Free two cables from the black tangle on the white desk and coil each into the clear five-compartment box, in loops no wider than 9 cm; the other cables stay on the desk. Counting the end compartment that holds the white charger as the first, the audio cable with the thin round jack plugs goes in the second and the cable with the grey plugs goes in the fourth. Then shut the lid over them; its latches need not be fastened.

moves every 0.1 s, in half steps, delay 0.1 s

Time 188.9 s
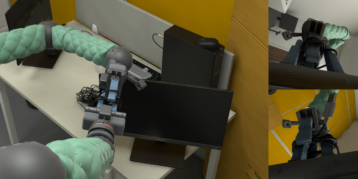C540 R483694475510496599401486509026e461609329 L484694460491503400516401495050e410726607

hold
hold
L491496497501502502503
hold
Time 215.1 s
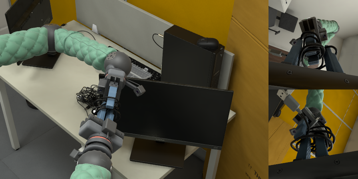C540 R482695463509496599421438505012e460635299 L483695455491503400518402495048e414728605

R496498491498500494500
R496496491500500507500
R495496492502500506500
R495498492500500493500
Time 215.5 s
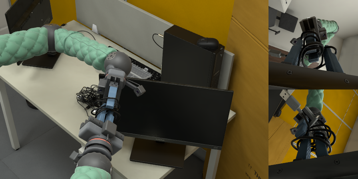C540 R482694462509497599422438505012e459635298 L483695455491503400518402495048e414728605

R496498491
R497498492500500500500
R496498493501500504500
hold
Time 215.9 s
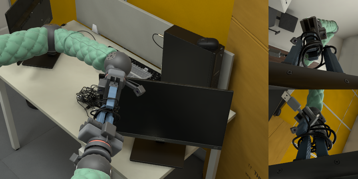C540 R482695461509497600420440506012e458636296 L483695455491503400518402495048e414728605

R496496498
hold
hold
hold
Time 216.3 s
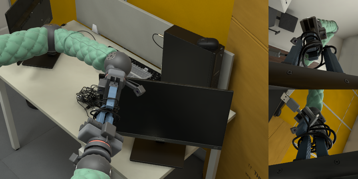C540 R482695461509497600420440506012e458636296 L483695455491503400518402495048e414728605

R496498498500500500503 L496498498502500499506
R497498499
R498498501 L495498496500502500500
R501496504502500499497
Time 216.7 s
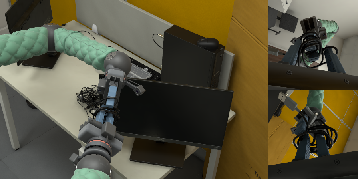C540 R482695461509497600421440506015e459636296 L483695455490504401517402495054e414728605

R500496507 L496496498
R501498509500500500500
R499498510e513498520
R499496510
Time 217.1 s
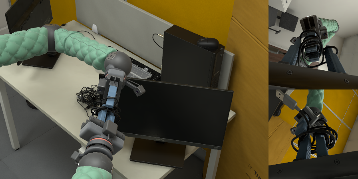C540 R483695463509497600421440505012e460636299 L483695455490504401518402495054e414728605

R498496508
R497496507 L498498497
R497496502500500500503
R497498499
